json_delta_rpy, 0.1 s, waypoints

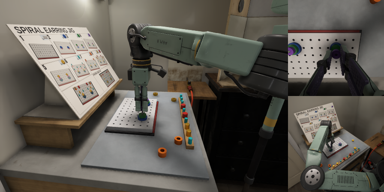R 688 60 89, 0 0 -100, 0 100 0, 19. Base. Camera 601 588 345, 14 -91 -38, -99 -14 -1

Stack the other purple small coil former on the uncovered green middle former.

{"arm": {"position": {"x": 0.0, "y": -0.1, "z": -2.9}, "rotation": {"roll": -0.1, "pitch": 0.0, "yaw": 0.5}, "grip": 0.00}, "base": {"forward": -0.1, "left": 0.2, "turn_left": 0.0}}
